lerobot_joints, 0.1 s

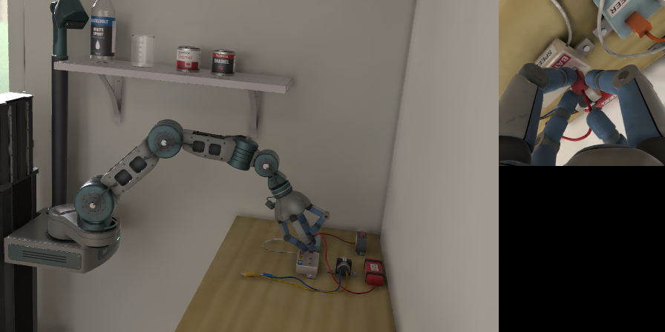R joints 40 -50 36 70 7 40 3, 798 -35 64, 56 0 -83, 83 1 56, 24, tips 0 -22 160, 19 0 159, 0 21 124, -19 0 159. Torso joints 424. Base. Camera 801 -1598 678, -12 96 -25, 99 15 9
{"j1.pos": 39.8, "j2.pos": -49.7, "j3.pos": 36.5, "j4.pos": 69.8, "j5.pos": 7.3, "j6.pos": 39.6, "j7.pos": 3.1, "grip.pos": 15, "thumb_x.pos": 0.0, "thumb_y.pos": -22.5, "thumb_z.pos": 160.3, "index_x.pos": 18.7, "index_y.pos": 0.0, "index_z.pos": 159.2, "middle_x.pos": 0.0, "middle_y.pos": 20.7, "middle_z.pos": 124.5, "ring_x.pos": -18.8, "ring_y.pos": 0.0, "ring_z.pos": 159.3, "t1.pos": 424.2, "forward.pos": 0.0, "left.pos": 0.0, "turn_left.pos": 0.0}

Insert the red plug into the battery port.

{"j1.pos": 33.4, "j2.pos": -41.1, "j3.pos": 39.7, "j4.pos": 59.5, "j5.pos": 5.9, "j6.pos": 53.2, "j7.pos": 2.0, "grip.pos": 15, "thumb_x.pos": 0.0, "thumb_y.pos": -22.9, "thumb_z.pos": 159.6, "index_x.pos": 18.5, "index_y.pos": 0.0, "index_z.pos": 159.2, "middle_x.pos": 0.0, "middle_y.pos": 20.4, "middle_z.pos": 124.7, "ring_x.pos": -18.6, "ring_y.pos": 0.0, "ring_z.pos": 159.3, "t1.pos": 424.2, "forward.pos": 0.0, "left.pos": 0.0, "turn_left.pos": 0.0}
